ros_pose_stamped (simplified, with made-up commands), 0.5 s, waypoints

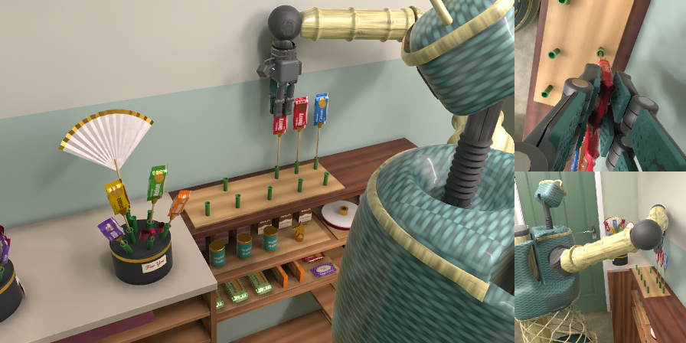R 640 -286 237, -2 -1 -100, 93 -37 -1, 12. Camera -127 655 815, 56 -62 -54, -73 -68 4
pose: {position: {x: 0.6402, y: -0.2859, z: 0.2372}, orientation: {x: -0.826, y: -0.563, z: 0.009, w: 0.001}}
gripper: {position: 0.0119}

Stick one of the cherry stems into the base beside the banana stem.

pose: {position: {x: 0.6411, y: -0.2788, z: 0.2951}, orientation: {x: -0.824, y: -0.567, z: 0.013, w: 0.000}}
gripper: {position: 0.0090}
